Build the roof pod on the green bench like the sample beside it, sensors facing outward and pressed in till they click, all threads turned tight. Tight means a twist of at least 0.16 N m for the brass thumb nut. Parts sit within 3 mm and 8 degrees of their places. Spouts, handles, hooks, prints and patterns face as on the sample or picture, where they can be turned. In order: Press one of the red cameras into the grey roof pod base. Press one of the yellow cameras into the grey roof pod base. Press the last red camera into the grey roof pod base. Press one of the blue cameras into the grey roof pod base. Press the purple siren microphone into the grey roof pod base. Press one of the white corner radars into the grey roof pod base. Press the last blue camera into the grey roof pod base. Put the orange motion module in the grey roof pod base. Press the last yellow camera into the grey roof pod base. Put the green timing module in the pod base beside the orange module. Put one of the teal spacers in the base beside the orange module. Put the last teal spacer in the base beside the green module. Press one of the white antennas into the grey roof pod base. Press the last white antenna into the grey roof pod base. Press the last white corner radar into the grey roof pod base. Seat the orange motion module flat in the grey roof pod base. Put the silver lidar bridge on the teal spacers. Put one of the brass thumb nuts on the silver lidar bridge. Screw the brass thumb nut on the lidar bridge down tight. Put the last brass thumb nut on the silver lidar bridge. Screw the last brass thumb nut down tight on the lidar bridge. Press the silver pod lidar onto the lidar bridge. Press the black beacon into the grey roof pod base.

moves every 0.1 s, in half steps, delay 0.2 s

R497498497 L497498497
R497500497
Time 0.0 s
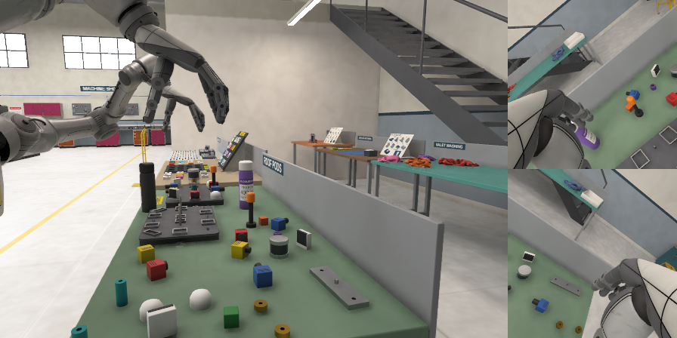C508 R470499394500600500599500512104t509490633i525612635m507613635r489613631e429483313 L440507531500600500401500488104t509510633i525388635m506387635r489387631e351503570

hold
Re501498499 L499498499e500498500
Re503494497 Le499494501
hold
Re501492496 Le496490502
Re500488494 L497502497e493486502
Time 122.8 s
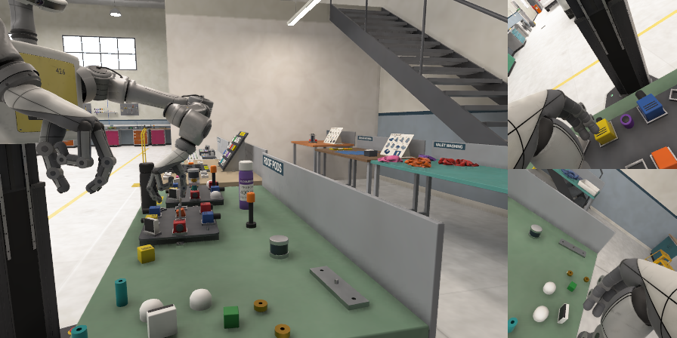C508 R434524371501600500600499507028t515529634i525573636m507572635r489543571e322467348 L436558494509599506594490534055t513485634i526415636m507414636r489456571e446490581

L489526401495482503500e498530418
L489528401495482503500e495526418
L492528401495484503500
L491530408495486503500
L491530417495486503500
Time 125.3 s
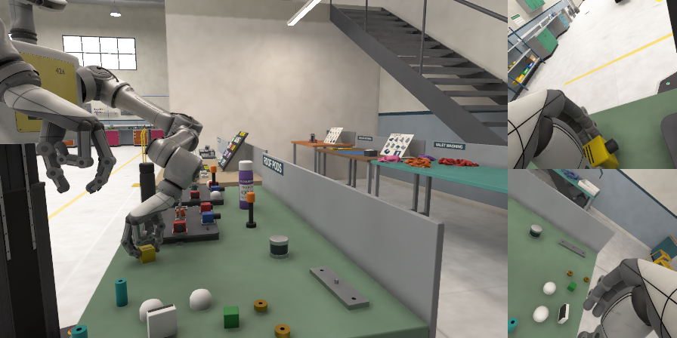C508 R434524371501600500600499507028t515529634i525573636m507572635r489543571e322467348 L431581445500600500582500558030t514475634i525428636m507428635r489456569e439510541

Lt502476494r500500497
Lt502477494r500500497
Lt502476493r500499497
Lt502476493r500499497
L499496501t502474492i498513496m500513495r500499497
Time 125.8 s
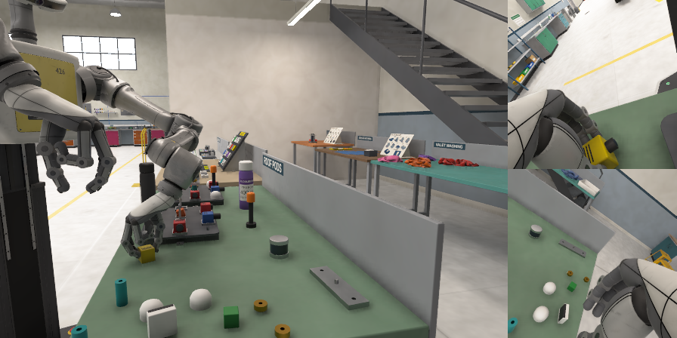C508 R434524371501600500600499507028t515529634i525573636m507572635r489543571e322467348 L431581445500600500582500558029t515474634i526429636m506428635r489456565e439510541

L499484504t503472491i498514495
L498470509t503471491m499514495r500499498e510480507
L500450524499502499500t503471491
L500432543500504500500t503471491r500499499
L501422559500508500500t503471491
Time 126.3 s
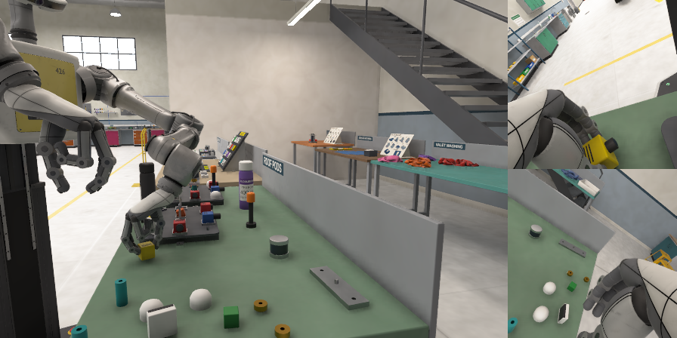C508 R434524371501600500600499507028t515529634i525573636m507572635r489543571e322466348 L431578446500600500582500558029t515474634i526429635m507428635r489455561e440508542

L500420572500510500500t503471491
L499434585501510501500t503471491
L501450595501512501500t503471491e511466577
L502464603501512501500t502471491e505470582
L502472606500514503500t502471491e499472585
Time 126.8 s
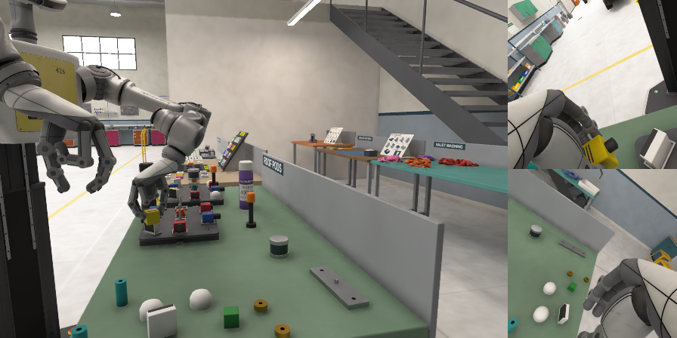C508 R434524372501600501600499507028t515529634i525573636m507572635r489543571e322466348 L432560462501600499585500552029t515474634i526429635m506429635r489454560e446498559

L499478609500514503500t502471491
L501482610501514501500t502471491
L502488609501514501500t502471491
L501494610501514501500t502471491i498514496
L501498610503514500500t502471491
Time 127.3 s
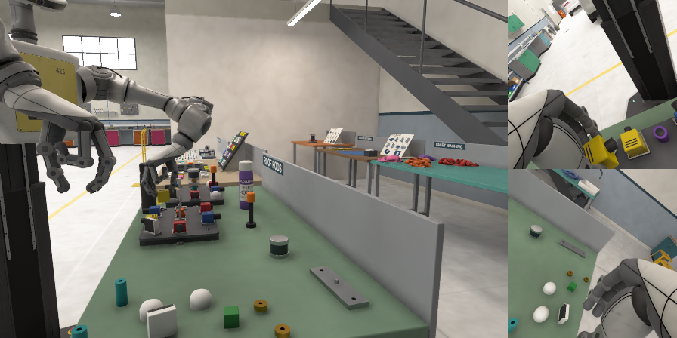C508 R434524372501600501600499507028t515529634i525573636m507572635r489543571e322466348 L432552490501600499591500542029t515474634i526429635m506429635r489454560e445491583

L501498610501514501500t502471491
L502498612501514501500t502471491e467470575
L501502610503514503500t502471491e467468570
L500516605501512501500t502471491
L501536595501512501500t502471491
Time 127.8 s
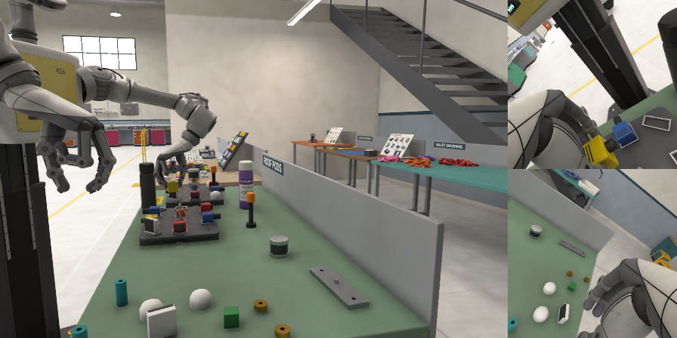C508 R434524371501600501600499507028t515529634i525573636m507572635r489543571e322466348 L432551519500600499595500530029t515474634i525429635m506429635r489454560e436484606

L501556574503510500500t502471491
L500568548503506500500t502471491
L499556528t502471491
L498536517t502471491
L498516509t502471491
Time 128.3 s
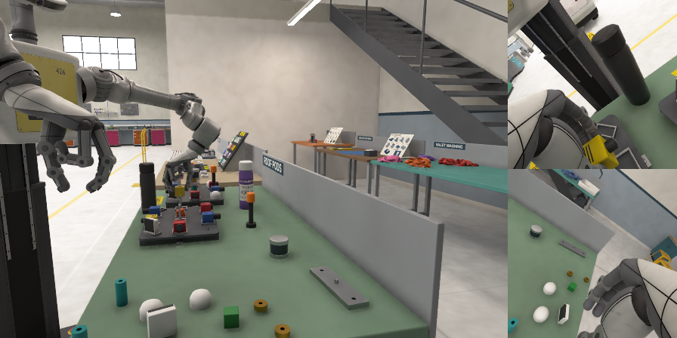C508 R434524372501600500600499507028t515529634i525573636m507572635r489543571e322467348 L433565541499600500598501520029t515474634i525429635m506429635r489454560e427486618

Lt502471491
Lt502471491
Lt502471491
L500500500500502500500t501471491
L500510500497502500500t501471491
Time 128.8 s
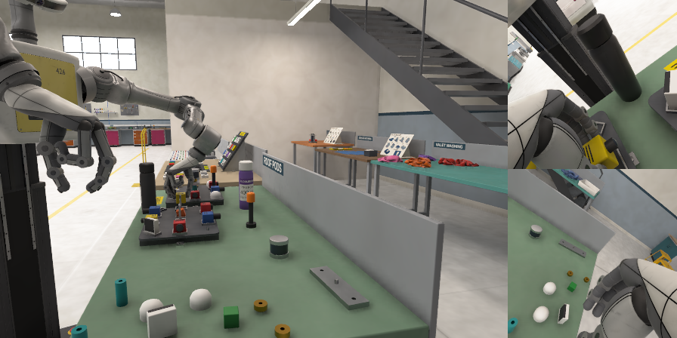C508 R434524372501600500600499507028t515529634i525573636m507572635r489543571e322467348 L433568542500600500598500521029t515474634i525429635m506429635r489454560e427487618

L499522501496502502500t501471491
L499522501t501471491
L499518501t501471491
L497514500t501471491
L497510500t501471491
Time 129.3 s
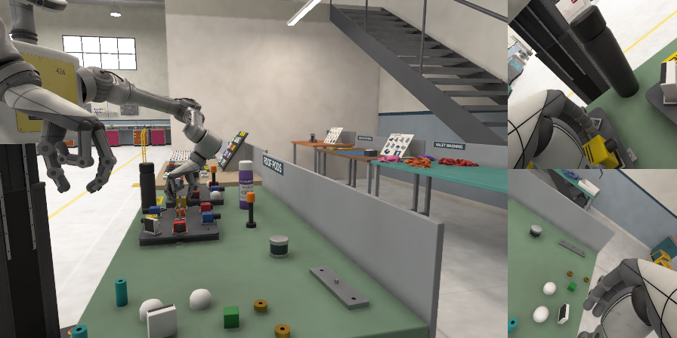C508 R434524372501600500600499507028t515529634i525573636m507572635r489543571e322467348 L433573542499600498598502519029t515474634i525429635m506429635r489454560e427490617

L499506501t501471491
Lt501471491
Lt501471491
Lt501471491
L499500501t502466488i498517494m500516493
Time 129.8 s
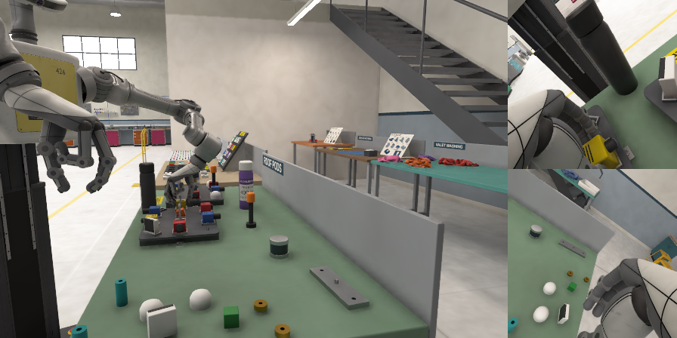C508 R434524372501600500600499507028t515529634i525573636m507572635r489543571e322467348 L433574542499600498598502519029t515474634i525428635m506428635r489454560e427491617

Lt503459483i497521493m500520491
L499502501t503458482i497522492
L499508501t503458482
L497514500t503458482
L499520501t503459482m498521491
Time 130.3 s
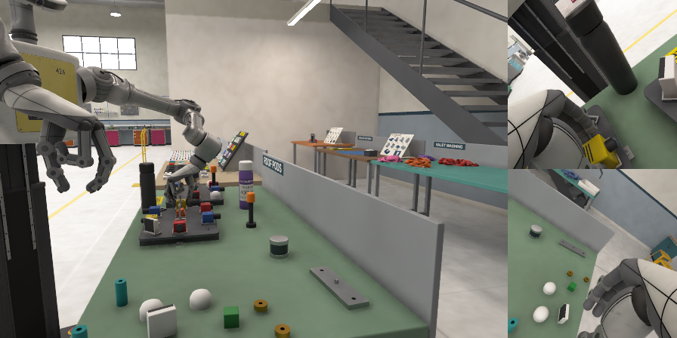C508 R434524372501600500600499507028t515529634i525573636m507572635r489543571e322467348 L433575542499600498598501519028t515473634i525429635m508428635r489454560e427491617

L499524501t505458482
L499530501t505458482e504512490
L499534501t505458483
L499536501t505458483
Lt505458483
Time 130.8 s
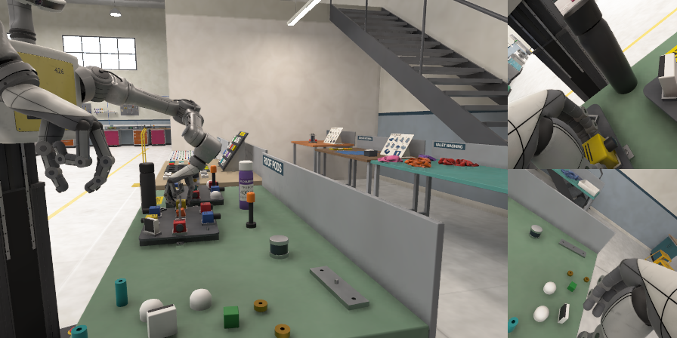C508 R433524371501600500600499507028t515529634i525573636m507572635r489543571e322467348 L433575542499600498598501519028t515473633i525429635m508429635r489454560e427491616

Lt505458483
Lt505458483
L499532501t505458483
L499522501t505458483
L499512501t505458483
L499502501t505458483
L499494501t505458482
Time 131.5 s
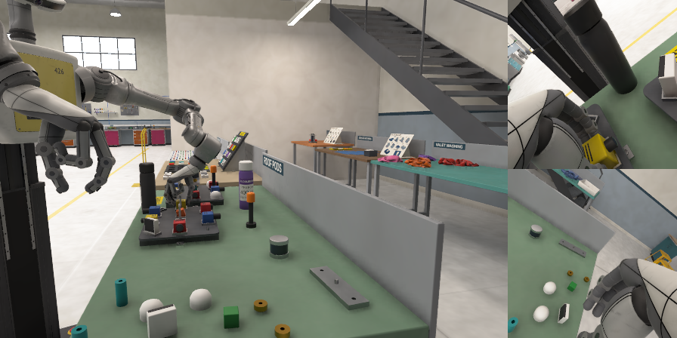C508 R433524371501600500600499507028t515529634i525573636m507572635r489543571e322467348 L433575542499600498598501519028t515473633i525429635m508429635r489454560e427491617

L499494501t505458483
Lt505458482m498521490
Lt505458482
Lt505458482
R499500501t500498500i501502500m500502500 Lt503468489i498517495m498516493
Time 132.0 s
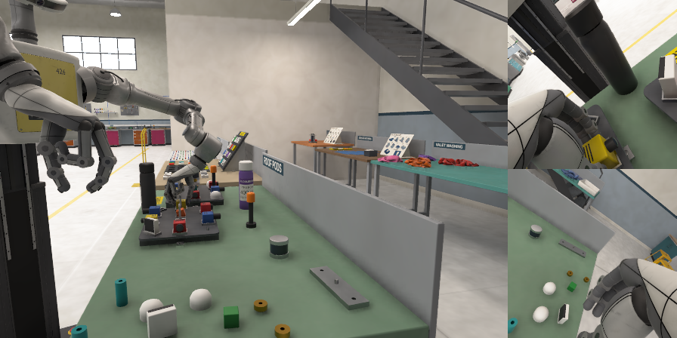C508 R434524372501600500600499507028t515529634i525573636m507572635r489543571e322467348 L433575542499600498598502519028t515473634i525429635m508428635r489454560e427491617

R509500502t499495500i501506500m500506500 L500496500t501489497i499506498m499506498
R522502506497500500500t499492500i500509500m500509500 L500498500t500501500i500499500m501500500
R543514509 Lm501500500
R563528511496498499500 Lm500499500
R574542513494498500500 Lt500500499i500499500
R579550514494498500500t500499500 L499498501t500502500i500498500m500498500
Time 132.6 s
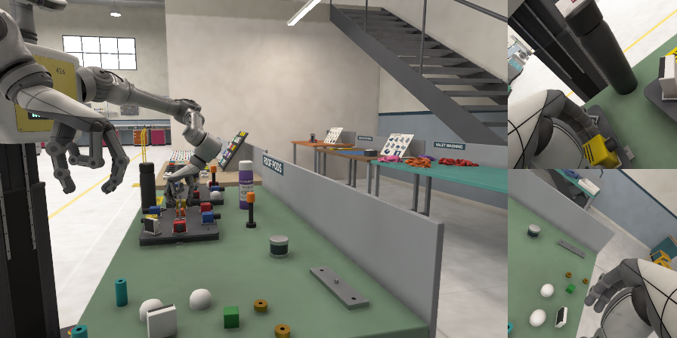C508 R441526373500600499600500507044t514521634i525581636m507581635r489543571e331474349 L433574542499600498598502519033t514475634i526426636m509426636r489454560e427491617

R576556514494498497500 L499486501t499506500i500494500m500494499r500501503
R573558514494498497500 L499470501i500492500m499492499r500502506
R572560513494500497500 L502448504500494500500t499503501i500495500m499495500r500503507
R572560513494500497500 L507432507500488500500i500499500r500501507
R570564512494498497500 L517440508500476500500t500499500
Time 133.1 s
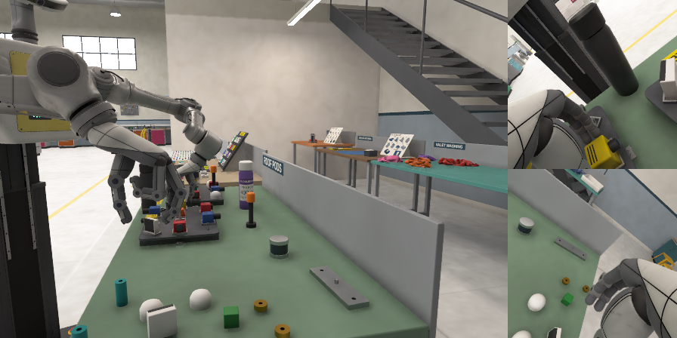C508 R462541376500600495600500509046t514520634i525582636m507582635r489543571e352490356 L433570542499600498598501520045t514480634i526419636m508419635r489456565e427487618

R569566513494498497500 L523460510500466500500r500500503
R567568512493500499500 L528472511500462500500
R563568511494500497500 L528474511500464500500
R556566510494498497500 L528474511500464500500
R546562506 L528476511500462500500e487472518
